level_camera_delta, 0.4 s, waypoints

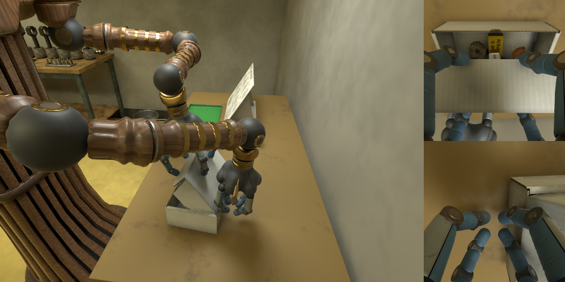R 64 588 511, -10 99 3, -51 -8 86, 26, tips 0 -23 179, 22 0 179, 0 23 179, -23 0 179. L -64 478 601, 19 98 -5, -52 14 85, 110, tips 0 65 178, 65 0 178, -1 -65 179, -65 0 179. Base. Camera 659, 0 55 84, 100 1 0

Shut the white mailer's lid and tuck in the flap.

R500500500500501500500t500500500i502503501m499500500r500500500 L500534500502499507500t500501500i500499500m500500500r500500500 B500500500
